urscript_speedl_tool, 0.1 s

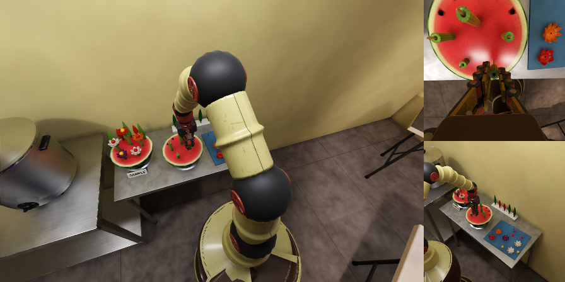R -120 779 554, 0 100 2, 95 -1 33, 14. Camera 982, 0 80 60, 100 0 0

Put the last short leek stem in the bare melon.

speedl(in_tool([-0.003, -0.004, 0.059, 0.00, 0.00, 0.00]), a=5)
rq_move(255)
